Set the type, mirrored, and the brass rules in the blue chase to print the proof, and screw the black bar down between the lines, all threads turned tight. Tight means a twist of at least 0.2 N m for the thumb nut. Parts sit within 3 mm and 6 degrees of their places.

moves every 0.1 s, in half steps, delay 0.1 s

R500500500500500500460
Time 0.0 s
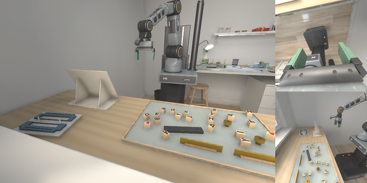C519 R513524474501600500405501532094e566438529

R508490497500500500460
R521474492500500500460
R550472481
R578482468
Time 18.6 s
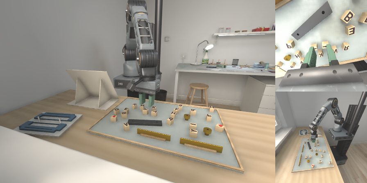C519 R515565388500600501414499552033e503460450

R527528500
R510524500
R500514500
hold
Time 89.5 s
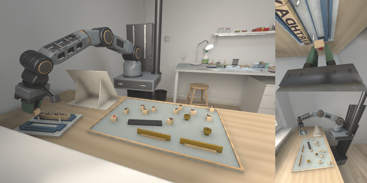C519 R392562371461592505487500401023e453494439

R473530500501502502500
R490528500500502500500
R497516500
R500504500
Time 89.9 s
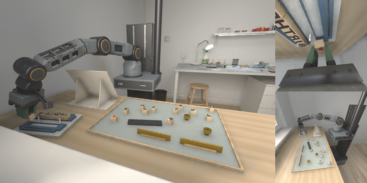C519 R388568371461592506486501401023e451502438

hold
hold
R502516499500500503500
R502532499
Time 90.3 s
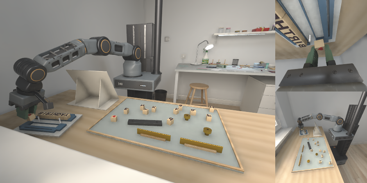C519 R388569371460591506486500401023e451502438

R502528499
R500516497
R500508497
R500510500
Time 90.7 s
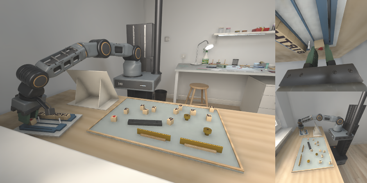C519 R388573370459591506486500401023e451506437

hold
hold
R498502501501500502510
R498502501501500502504
hold
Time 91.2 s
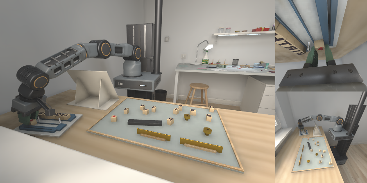C519 R388574370459591506486500401023e451506437

hold
R500498500
R501478502
R508456501500500500511
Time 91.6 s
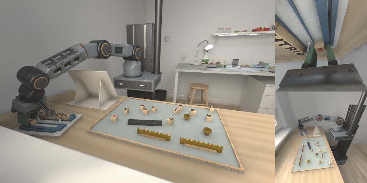C519 R388574370459591506486500401027e451506437

R540450504499500498500
R575456508
R604472514500502497500
R618490516501504494500
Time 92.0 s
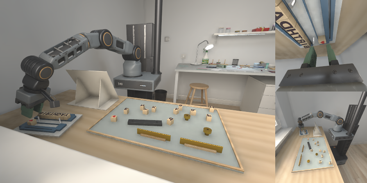C519 R396565371459591506486500401037e455491439

R625500516501504494500
R625502516501504494500
R625502516498506494500
R625502516500506493500
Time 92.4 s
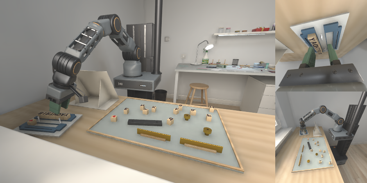C519 R426563375463592507483500402038e470473441

R627500515500504493500
R624502514500504493500
R625502516500506493500
R625502516501506494500
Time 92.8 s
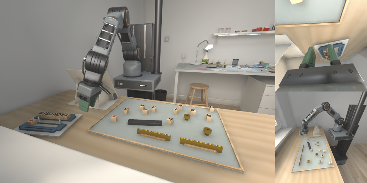C519 R454564379467594507479500402038e483466443

R627502515500506493500
R628500514500506493500
R627500515500506493500
R627502515498504494500
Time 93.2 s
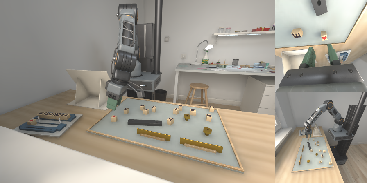C519 R482563382471595508475501403038e495463445

R624502514497504492500
R628502514499506491500
R627500515500506493500
R627502515500506493500
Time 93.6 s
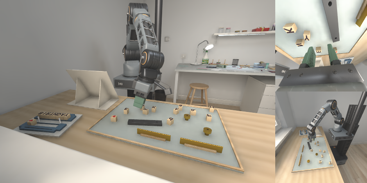C519 R509564385476597508471500404038e507464447

R627502515500506493500
R628500514498504494500
R624502514498504494500
R624502514498504494500
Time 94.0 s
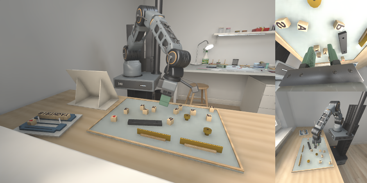C519 R533564388479597507468500405038e516466448

R627502515498504494500
R627500515498504494500
R621500514498504494500
R617502515499504496500
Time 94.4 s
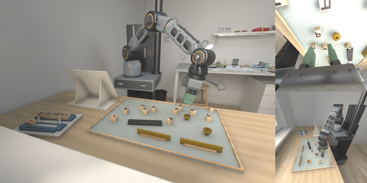C519 R564564392483598506465500406038e531476450

R608504513499502496500
R594506511499502496500
R575514508499502496500
R556522506
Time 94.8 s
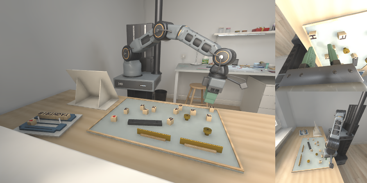C519 R587565395486599506463500407038e541488451

R532528504
R510526500
R502516499
hold
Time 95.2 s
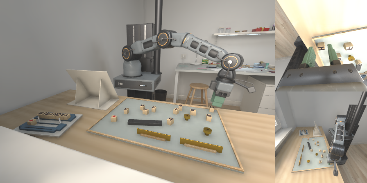C519 R593570395486599506463501407038e543495450

hold
R500516500499502498500
R500532500499504498500
R500528500500504500500
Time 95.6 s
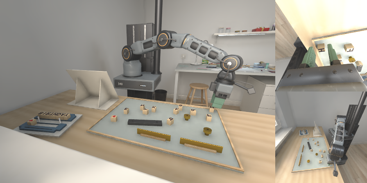C519 R593572395487599506462500407038e543495450

R500516500500502500462
R498506501
hold
hold
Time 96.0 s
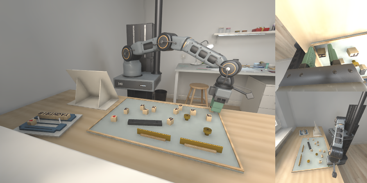C519 R593576395487599506460500408038e544497450

hold
hold
hold
hold
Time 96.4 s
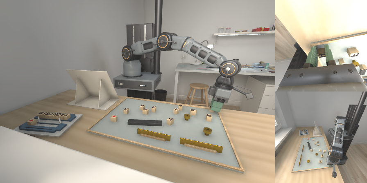C519 R593576395487599506460500408023e544497450

R500496500
R500478500
R497456500
R476440498
R450436492500498500500
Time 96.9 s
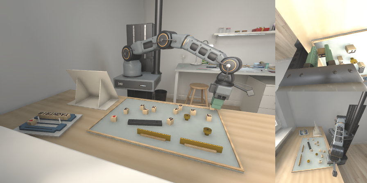C519 R592570395487599506461500408023e542490451

R416458486
R392482484501496502500
R380496483501496502500
R380498483501496502500
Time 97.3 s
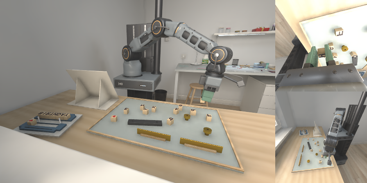C519 R572562392487599506463501407023e530474450

R380500483501496502500
R378500482500496500500
R382498484500496500500
R382498484500494503500
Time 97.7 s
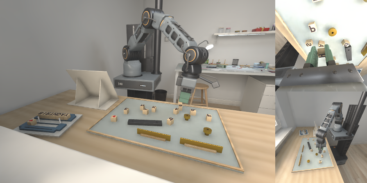C519 R545562389488599506465501406023e517466450

R381500482500494503500
R381500482500496500500
R378500482500496500500
R380500483501494502500
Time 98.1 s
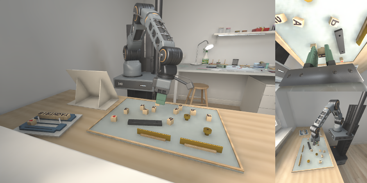C519 R522562386487599505469501405023e508463449

R382500484500494503500
R381500482498494501500
R381500482500494500500
R380498483500494500500
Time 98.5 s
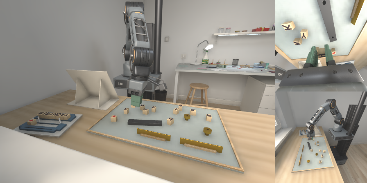C519 R496562382487599504473501404023e496461447

R382500484
R380500483500496503500
R381500482500494503500
R381498482500494500500
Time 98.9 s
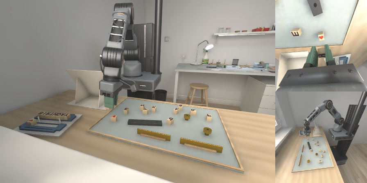C519 R466562378487599504477501403023e481465445

R381498482500494500500
R381500482
R381500482498496501500
R381500482498496501500
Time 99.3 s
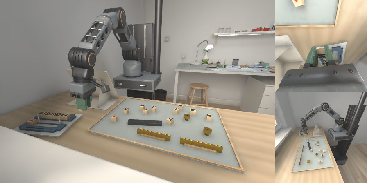C519 R440562375487599504481501402023e468472443

R384500483500496503500
R390502483501496502500
R401504485
R412506487498498501500
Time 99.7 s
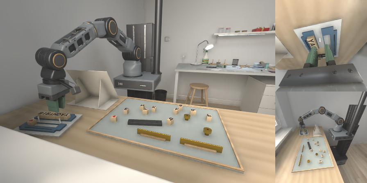C519 R414562371487599503484501401023e456486440

R430516489498498501500
R451526491
R474530494
R492526499
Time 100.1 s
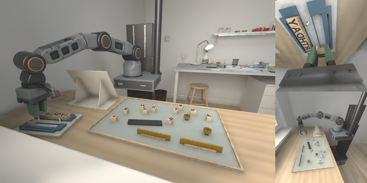C519 R400566369487599503485501401023e450501439

R500514500
R502504499
hold
hold
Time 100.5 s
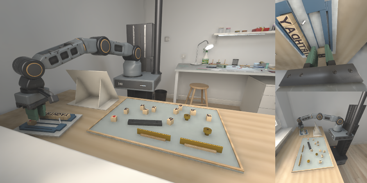C519 R400569369487599503485501401023e450502438

R497516500500498500500
R494532499
R496530498497498500500
R499516498
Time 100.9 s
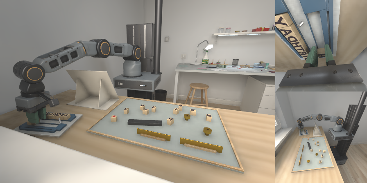C519 R399574369487599502487500401023e450505438

R500508500500500500500
R500510500
hold
hold
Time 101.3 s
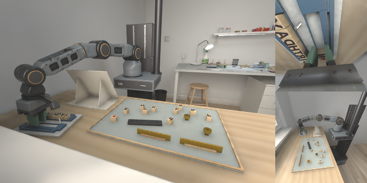C519 R399576369487599502487500401023e450506438

hold
R500500500500500500510
R500500500500500500505
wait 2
R500488500
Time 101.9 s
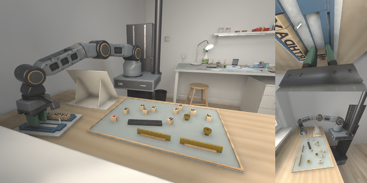C519 R399576369487599502487500401028e450506438

R500466500
R520450503500502500508
R555448507500506500500
R588458513500508500500
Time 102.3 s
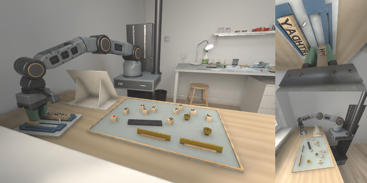C519 R405567369487599502485500401028e453494439

R610480517500512500500
R622496518500514500500
R624500519502516499500
R626500520502516499500
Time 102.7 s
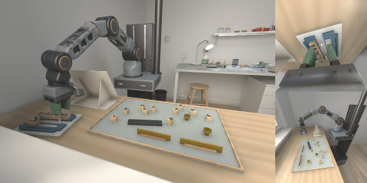C519 R431564373486599503475500403036e465475441

R623500520502518499500
R624500519502518499500
R623502517502518499500
R623502517500520497500
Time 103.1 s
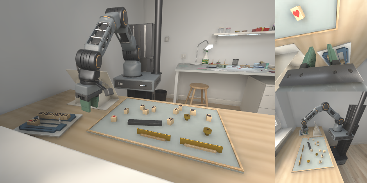C519 R458564377487599506462500408036e479467444

R624500519500520497500
R624500519500520500500
R623502517500518500500
R623500517502518499500
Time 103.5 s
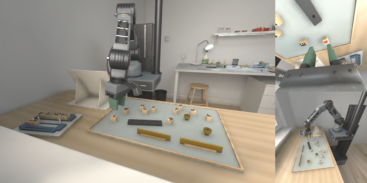C519 R485564381487599507449500414036e491463446

R626500518502520499500
R626500518500518497500
R626502518500516497500
R625502516502516499500
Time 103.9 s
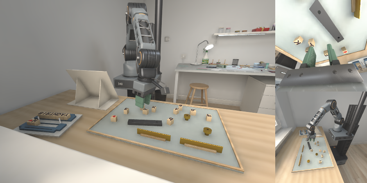C519 R509564385489599509439500421036e500463447

R620500517500516500500
R613500517499514498500
R603502517500510497500
R585510512502508499500
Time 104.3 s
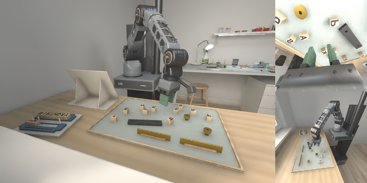C519 R538564389490599510430500429036e515466448

R567520508500506500500
R543526506
R521528502
R506522501500502497500
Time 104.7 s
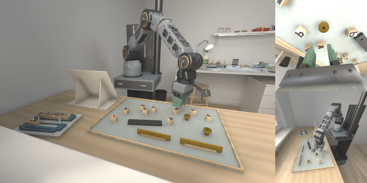C519 R548568390490599511428500431036e520470447

R500510500
R499500498500500500500
hold
R500500500
R500510500
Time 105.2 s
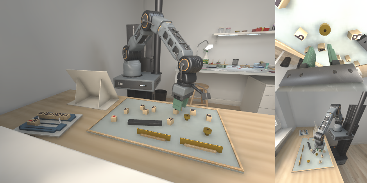C519 R548570390490599511427501431036e521472446

R500526500
R500530500
R500522500
R500510500498500501464
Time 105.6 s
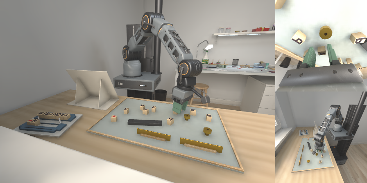C519 R548575390490599511427501431036e522474445

hold
hold
hold
hold
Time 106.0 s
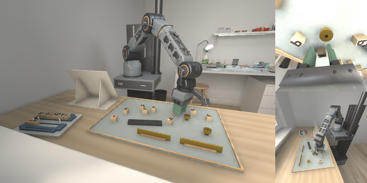C519 R548576390490599510427500431026e522475445

hold
hold
hold
R500488500
R500466500
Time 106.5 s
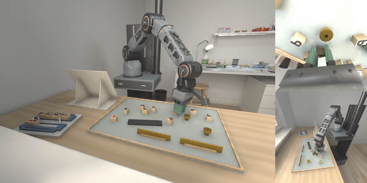C519 R548576390490599510427500431023e522474445

R484446499500498500500
R459436495502496499500
R429446487502492499500
R400472484500488500500
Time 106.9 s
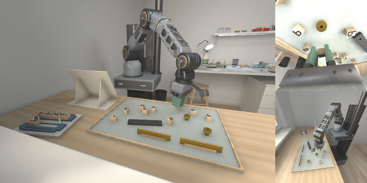C519 R542564389490599510429500430023e516466448

R383492481500488500500
R377498480501486502500
R376498481501484502500
R376500481500484500500
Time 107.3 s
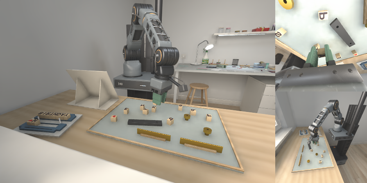C519 R517562385490599510437501423023e503463447

R377500480498482501500
R377500480500480503500
R378500482500480503500
R377500480500480500500
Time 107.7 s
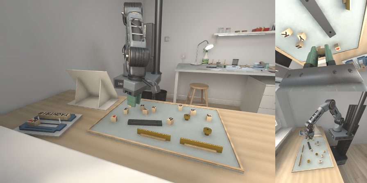C519 R490562382488599508448501415023e491463446

R377500480500482500500
R377500480498482501500
R380500480498480501500
R379500479498480501500
